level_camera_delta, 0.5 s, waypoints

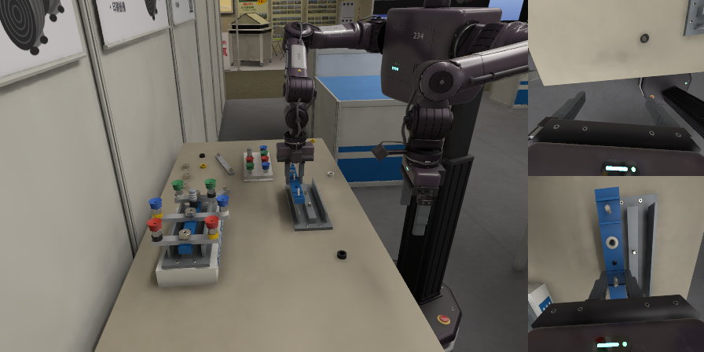R 85 510 1023, -1 100 0, 100 1 5, 30. L 312 419 667, 0 100 0, 13 0 99, 110. Base. Camera 609, -1 44 90, 100 2 0

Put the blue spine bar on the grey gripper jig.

R501503496500500500471 L500500501500500500500 B500500500
